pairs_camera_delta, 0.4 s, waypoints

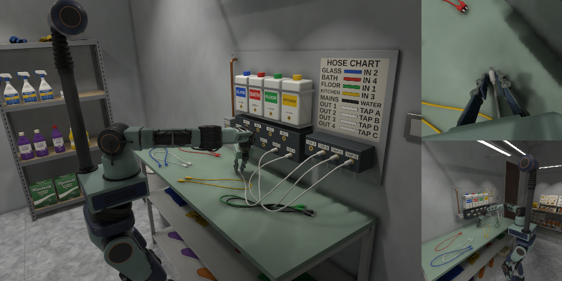R 158 154 1622, -7 66 75, 97 -12 20, 23. Base. Camera 700, -6 -95 -32

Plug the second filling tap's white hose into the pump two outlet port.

position x=+0 y=-1 z=+0 rotation rx=+0.1 ry=+0.6 rz=+0.1 grip=-8 | base forward=+0 left=+0 turn_left=+0.0
